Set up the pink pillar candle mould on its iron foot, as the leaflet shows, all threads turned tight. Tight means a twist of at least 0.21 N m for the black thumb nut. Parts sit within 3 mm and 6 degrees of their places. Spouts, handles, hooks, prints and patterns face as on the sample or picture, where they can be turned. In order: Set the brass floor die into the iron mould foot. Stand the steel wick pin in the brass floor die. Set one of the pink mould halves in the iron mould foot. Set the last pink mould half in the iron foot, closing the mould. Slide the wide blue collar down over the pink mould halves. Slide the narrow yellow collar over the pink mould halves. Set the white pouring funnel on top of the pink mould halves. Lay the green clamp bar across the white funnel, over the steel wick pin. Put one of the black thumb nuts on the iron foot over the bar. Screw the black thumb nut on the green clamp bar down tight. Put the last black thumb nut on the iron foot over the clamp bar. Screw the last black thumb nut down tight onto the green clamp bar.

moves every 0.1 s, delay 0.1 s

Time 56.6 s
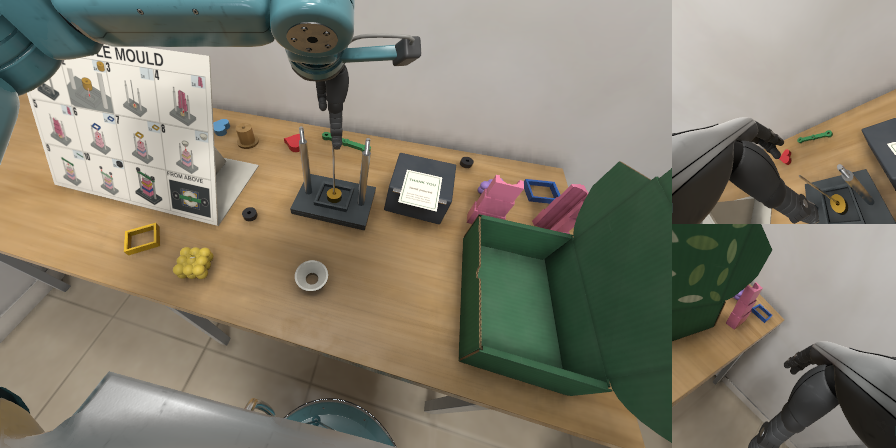C554 R635592284500600500522500597096t515488623i521606624m504606625e618578200 L497563348503600508510508401091t517507625i520396625m504406626e424519314 E512554

Li501497499m500492499
hold
Lt500498501i501501500m500503500
L504501497501504501500t500492501i500507500m500511500
L509502493502508502500t500489501i500510500m500513500
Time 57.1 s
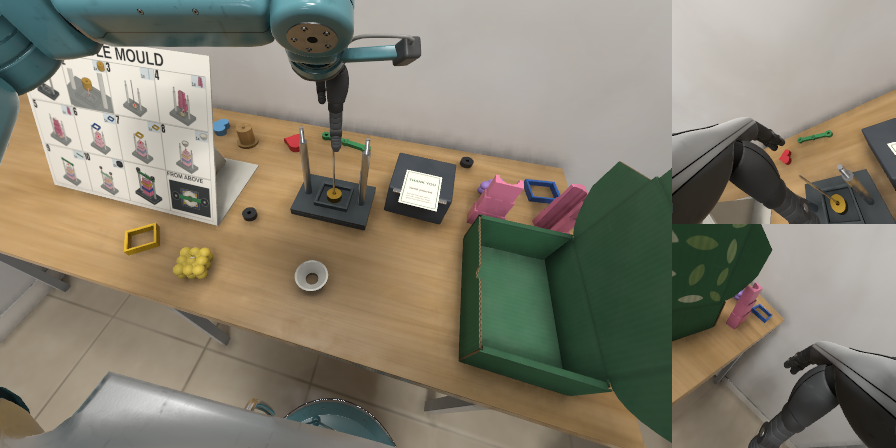C554 R635592284500600500522500597096t515488623i521606624m504606625e618578200 L497563348503600508510508401096t515511623i521399626m504396625e424519314 E512554

L515504489503512503500t500487501i500508499m500512500
L519504486503515504500i500509499m500511500
L520505485503517504500i500504500m500505500
L521505484504518504500t499497498i500505500m500504500
L521505484504518504500t499503499i500502500m500501500
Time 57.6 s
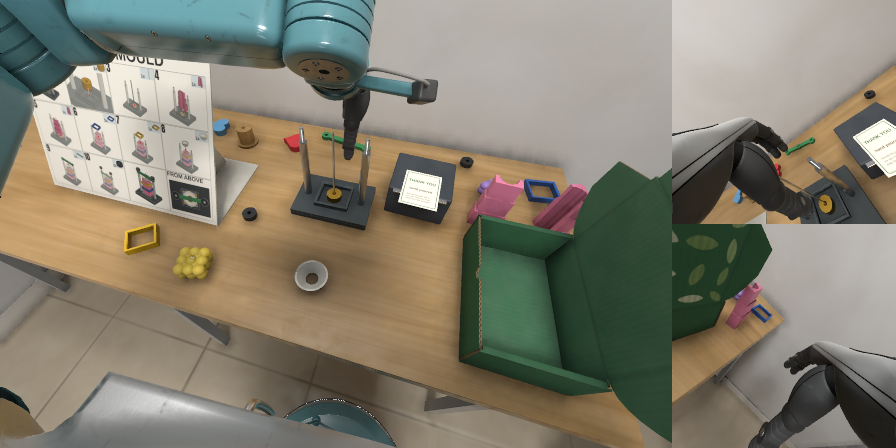C554 R635592284500600500522500597096t515488623i521606624m504606625e618578200 L506565342500599513484513402069t516497625i521412625m504413625e427520315 E512554

L522505484504518504500t500498500i500506500m500504500e510498501
L522505484504518504500t500497500i500501500m500501500e509498501
L521505485504518504500t500497500i500501500e509499501
L521505485504518504500t500493500i500503500m500502500e510500501
L522505487504518504500t500498500i500499500m500499500e511501501
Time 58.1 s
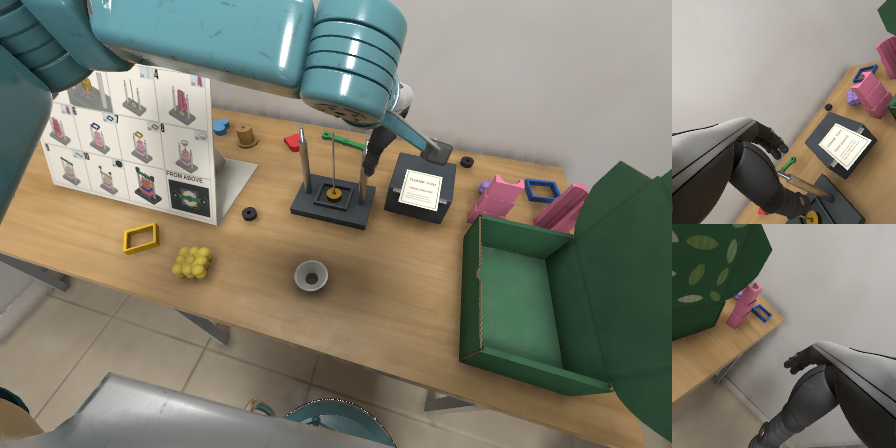C554 R635591284500600500522500597096t515488623i521606624m504606625e618578200 L517567334498598521452518414063t515494625i521416625m504415625e433519316 E512554

L523504488504518504500m500499500e511501501
L523505490504518504500m500499500e511502501
L523505491504518504500e513500500
L523505493504518504500
L524505494504518504500
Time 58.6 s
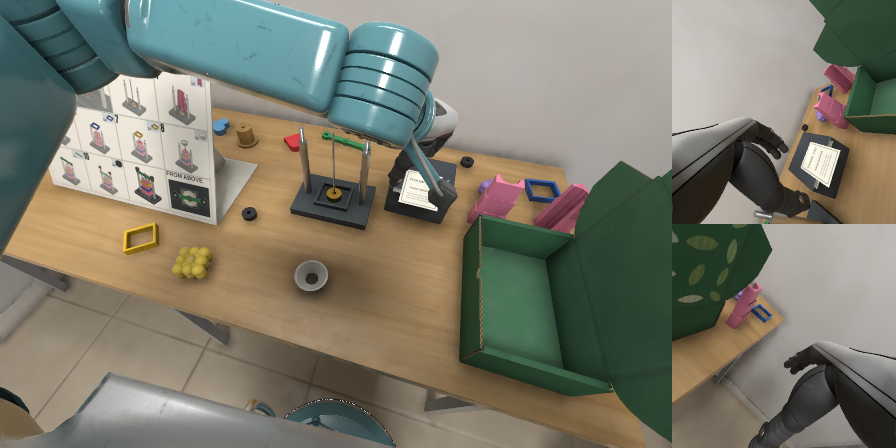C554 R635591284500600500522500597096t515488623i521606624m504606625e618578199 L529569328499596529426519436062t515492625i521415625m504415625e439519316 E512554

L525505496503518504500
L525505498504518504500
L526505500504518504500
L526505501504518504500
L527505503504518504500
